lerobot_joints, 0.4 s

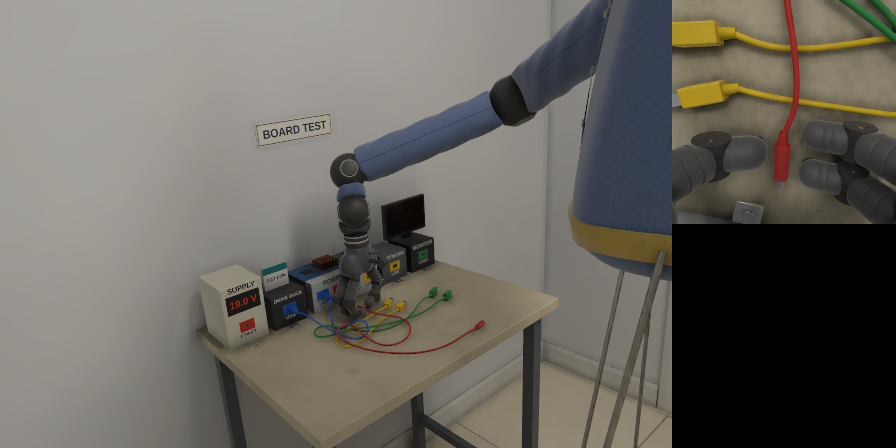R joints 59 40 -83 85 -74 -23 45, 741 -275 4, -1 -1 -100, 8 100 -1, 22, tips 0 -23 158, 15 21 160, -15 22 160. Torso joints 914. Base. Camera 53 648 585, 60 -74 -29, -79 -60 -10
{"j1.pos": 58.5, "j2.pos": 40.1, "j3.pos": -83.0, "j4.pos": 85.1, "j5.pos": -74.0, "j6.pos": -22.5, "j7.pos": 45.2, "grip.pos": 14, "thumb_x.pos": 0.0, "thumb_y.pos": -23.0, "thumb_z.pos": 158.3, "index_x.pos": 15.2, "index_y.pos": 21.2, "index_z.pos": 160.0, "middle_x.pos": -15.2, "middle_y.pos": 21.6, "middle_z.pos": 159.8, "t1.pos": 914.4, "forward.pos": 0.0, "left.pos": 0.0, "turn_left.pos": 0.0}

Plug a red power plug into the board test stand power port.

{"j1.pos": 58.2, "j2.pos": 40.0, "j3.pos": -83.0, "j4.pos": 84.8, "j5.pos": -73.6, "j6.pos": -22.6, "j7.pos": 44.8, "grip.pos": 14, "thumb_x.pos": 0.0, "thumb_y.pos": -22.7, "thumb_z.pos": 158.2, "index_x.pos": 15.2, "index_y.pos": 21.4, "index_z.pos": 160.2, "middle_x.pos": -15.2, "middle_y.pos": 21.8, "middle_z.pos": 159.9, "t1.pos": 915.7, "forward.pos": 0.0, "left.pos": 0.0, "turn_left.pos": 0.0}
